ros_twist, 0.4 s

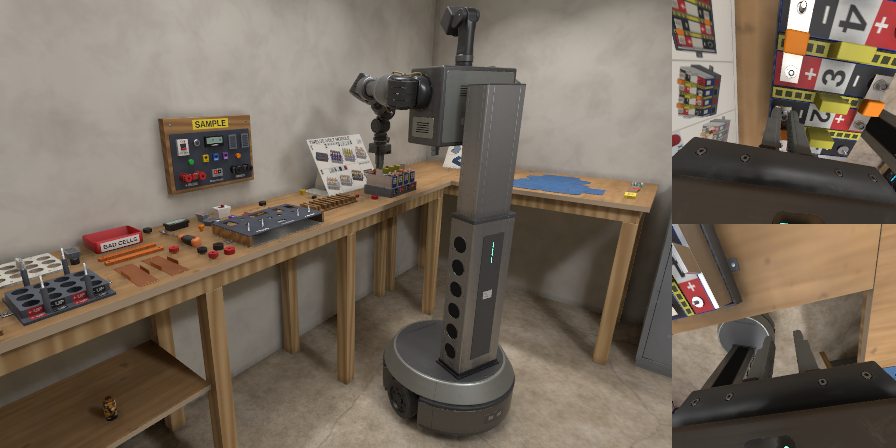R 501 -290 1033, 0 0 -100, 38 -92 0, 27. L 571 8 972, 0 0 -100, -95 -30 0, 10. Base. Camera -1141 1154 1321, 84 -44 -30, -46 -89 0

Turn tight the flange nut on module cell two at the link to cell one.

right_twist: {linear: {x: 0.000, y: 0.000, z: 0.000}, angular: {x: 0.00, y: 0.00, z: 0.00}}
right_gripper: {position: 0.027}
left_twist: {linear: {x: 0.000, y: -0.002, z: 0.000}, angular: {x: 0.00, y: 0.00, z: -0.01}}
left_gripper: {position: 0.025}
cmd_vel: {linear: {x: 0.000, y: 0.000}, angular: {z: 0.000}}
